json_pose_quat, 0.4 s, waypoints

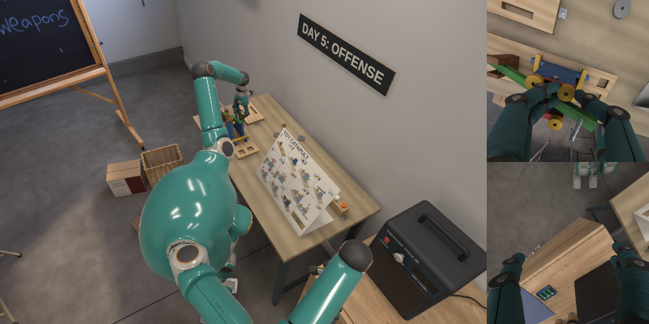R 453 -239 339, 0 0 -100, 0 100 0, 126, tips 0 -75 146, 12 74 147, -12 74 147. L 69 697 176, -3 2 -100, 76 -64 -4, 18, tips 0 17 145, 12 -19 147, -12 -17 146. Base. Camera 242 -544 1204, -9 66 -75, 99 12 -1
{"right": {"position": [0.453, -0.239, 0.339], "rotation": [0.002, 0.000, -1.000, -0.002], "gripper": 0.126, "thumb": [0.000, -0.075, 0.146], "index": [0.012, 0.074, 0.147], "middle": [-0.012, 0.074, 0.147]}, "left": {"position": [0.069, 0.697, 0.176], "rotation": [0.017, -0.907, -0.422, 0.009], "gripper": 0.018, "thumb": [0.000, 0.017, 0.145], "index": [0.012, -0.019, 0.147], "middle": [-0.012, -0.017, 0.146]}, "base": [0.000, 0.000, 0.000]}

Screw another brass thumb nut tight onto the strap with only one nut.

{"left": {"position": [0.068, 0.697, 0.176], "rotation": [0.015, -0.999, -0.043, 0.003], "gripper": 0.002, "thumb": [0.000, 0.009, 0.143], "index": [0.012, -0.011, 0.144], "middle": [-0.012, -0.013, 0.145]}}
